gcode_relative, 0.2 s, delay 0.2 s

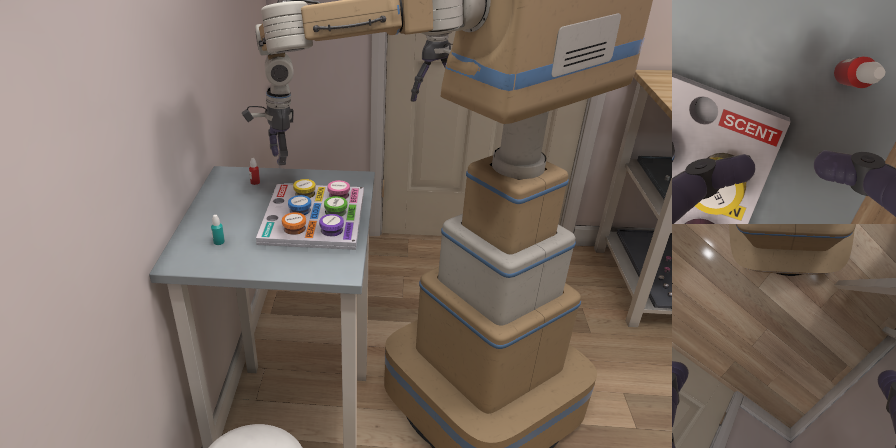R 360 -22 938, -2 0 -100, 0 100 0, 126, tips 0 -74 146, 0 74 147. L 349 493 870, 3 8 -100, 97 -25 1, 35, tips 0 27 130, 0 -25 130. Base. Camera -885 1088 1559, 71 -44 -54, -54 -84 -2

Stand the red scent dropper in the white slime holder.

T2 G91 G1 X24.7 Y9.7 Z-8.3 A1.7 B-0.5 C-2.2 S35.5
T2 M100 (thumb) 0.0 -0.2 1.0
T2 M100 (index) 0.0 1.6 0.1
